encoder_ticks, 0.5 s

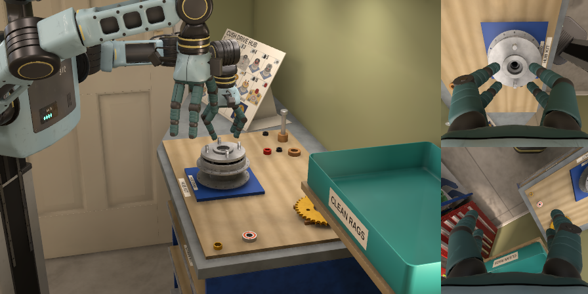R joints 132 17 -126 50 -47 102 114, 560 -191 372, 0 0 -100, 0 100 0, 112, tips 19 -66 131, 19 66 131, -19 66 131, -19 -66 131. L joints 82 48 -72 98 -94 102 -102, 494 219 170, 0 0 -100, -87 -50 0, 45, tips 19 30 131, 19 -31 131, -19 -30 131, -19 31 131. Torso joints 717. Base. Camera 917 -1180 785, -27 87 -41, 96 30 0
3551,2240,615,2612,1514,3205,3347,112,19,-66,131,19,66,131,-19,66,131,-19,-66,131,2984,2596,1228,3160,983,3214,889,45,19,30,131,19,-31,131,-19,-30,131,-19,31,131,717,0,0,2048

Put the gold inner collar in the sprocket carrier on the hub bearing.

3551,2241,615,2613,1514,3205,3347,112,19,-66,131,19,66,131,-19,66,131,-19,-66,131,2985,2594,1228,3159,983,3215,890,44,19,30,131,19,-31,131,-19,-30,131,-19,31,131,717,12,11,1926
